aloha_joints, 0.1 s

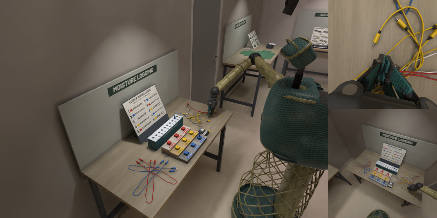R joints 117 61 39 118 92 48 -17, 630 -322 45, 9 19 -98, 92 -40 1, 2. Torso joints 729. Base. Camera 300 1427 1166, 36 -77 -52, -92 -40 -5
[2.038, 1.073, 0.674, 2.064, 1.608, 0.845, -0.303, 0.02, 0.729, 0.000, 0.000, 0.000]

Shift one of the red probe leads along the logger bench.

[2.025, 1.075, 0.664, 2.079, 1.580, 0.826, -0.281, 0.00, 0.729, 0.000, 0.000, 0.000]
